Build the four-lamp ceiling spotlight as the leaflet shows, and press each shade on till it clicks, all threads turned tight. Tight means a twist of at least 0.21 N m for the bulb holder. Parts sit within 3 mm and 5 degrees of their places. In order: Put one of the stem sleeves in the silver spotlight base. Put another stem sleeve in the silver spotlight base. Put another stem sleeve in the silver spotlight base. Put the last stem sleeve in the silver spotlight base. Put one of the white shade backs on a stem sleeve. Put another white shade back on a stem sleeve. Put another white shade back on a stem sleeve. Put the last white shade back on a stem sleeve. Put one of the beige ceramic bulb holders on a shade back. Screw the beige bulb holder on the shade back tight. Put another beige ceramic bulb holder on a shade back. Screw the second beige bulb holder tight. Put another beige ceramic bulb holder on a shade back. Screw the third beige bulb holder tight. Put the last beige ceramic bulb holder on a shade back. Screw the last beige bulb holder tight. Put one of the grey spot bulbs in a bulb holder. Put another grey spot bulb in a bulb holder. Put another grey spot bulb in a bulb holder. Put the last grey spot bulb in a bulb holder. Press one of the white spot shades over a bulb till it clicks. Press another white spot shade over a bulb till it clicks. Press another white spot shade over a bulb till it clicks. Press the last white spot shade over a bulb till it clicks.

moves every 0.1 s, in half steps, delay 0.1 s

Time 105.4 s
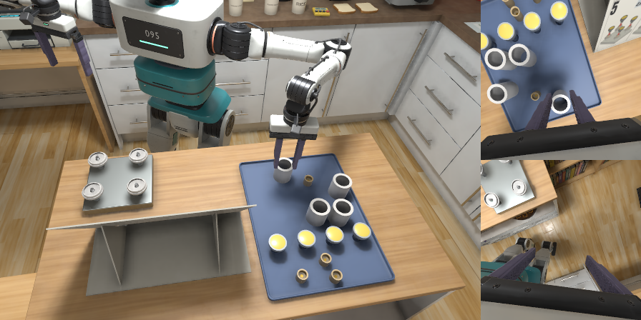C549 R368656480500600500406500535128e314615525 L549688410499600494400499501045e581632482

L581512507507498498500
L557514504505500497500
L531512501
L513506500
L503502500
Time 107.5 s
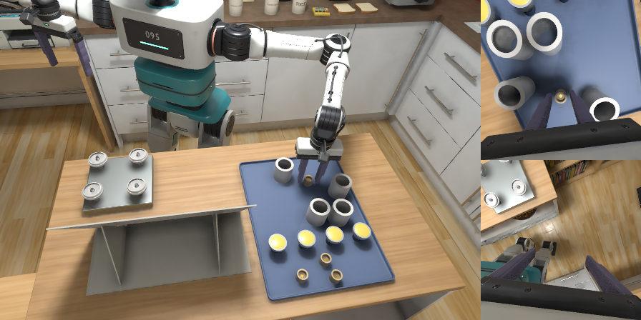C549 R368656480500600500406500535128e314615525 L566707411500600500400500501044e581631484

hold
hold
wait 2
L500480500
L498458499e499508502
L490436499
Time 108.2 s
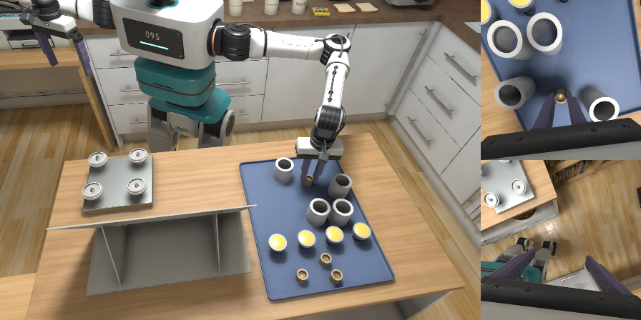C549 R368656480500600500406500535128e314615525 L566704411500600500400500501028e581632485

L477424496
L451430492500498500500
L424444487500496500500
L405468484502494501500
L397488482502494501500e492494433
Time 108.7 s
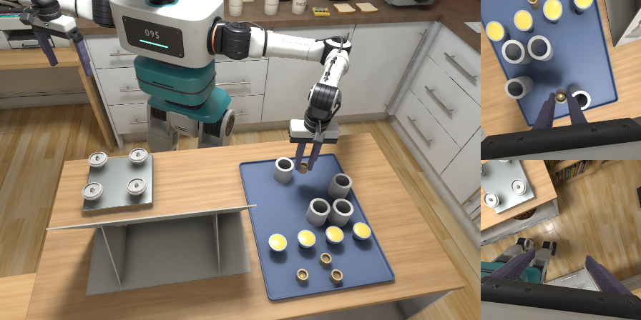C549 R368656480500600500406500535128e314615525 L553687409501600499400501498028e581630477

L394498482502494501500e489496430
L395498484502494501500
L395498484499494502500
L394498482499496502500
L394498482500496503500
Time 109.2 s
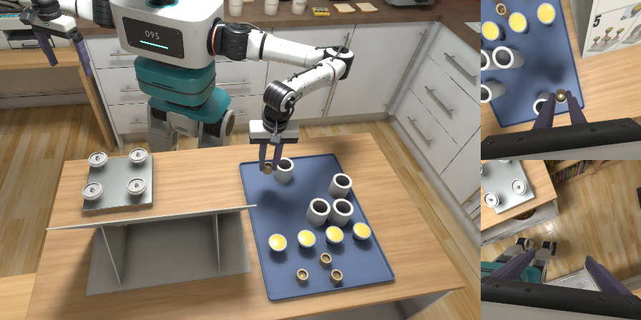C549 R368656480500600500406500535128e314615525 L524686405501600500400501493028e575627455

L395498481500494503500
L397498482499494502500
L395496484500494500500
L395496484500494500500e434484420
L395498481499494502500e431484427
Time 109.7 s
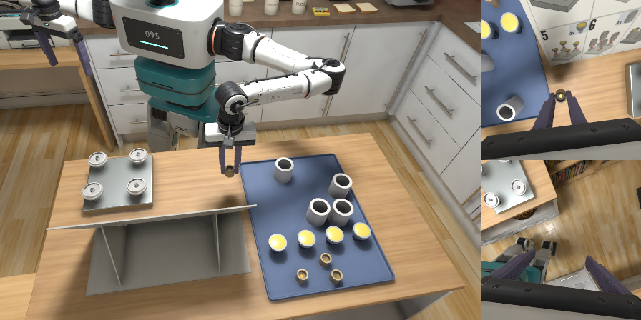C549 R368656480500600500406500535128e314615525 L495685401501600501401501487028e560624432

L395498481499494502500e426484433
L395498484
L395496484499496502500
L395496484499494502500
L397498482499494502500
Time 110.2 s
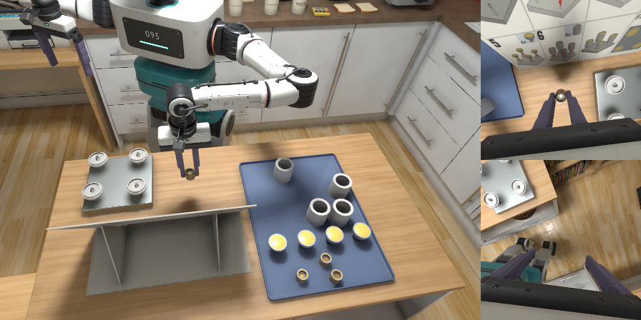C549 R368656480500600500406500535128e314615525 L467684396501600500402501482028e536621415

L395498481499494502500
L394498482499494502500e404494473
L395496484499496502500e401492480
L397496482499496502500e401490489
L395498481499494502500
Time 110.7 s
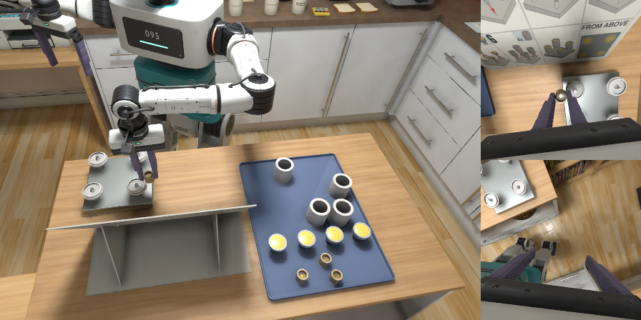C549 R368656480500600500406500535128e314615525 L438684392501600501403501477028e507619408

L395498481497494503500
L397498482497494503500
L404498480
L414502484497496500500
L435506486497496500500
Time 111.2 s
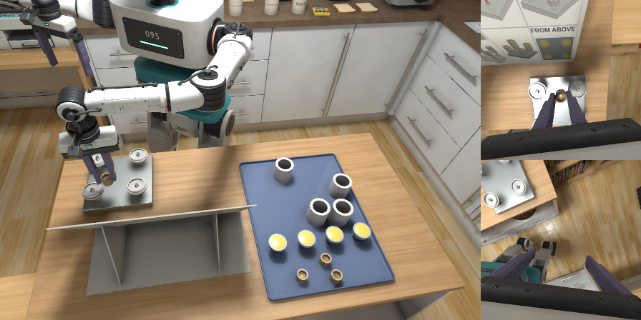C549 R368656480500600500406500535128e314615525 L410683388500600501404501472028e478620412

L458510490
L481508494
hold
hold
hold
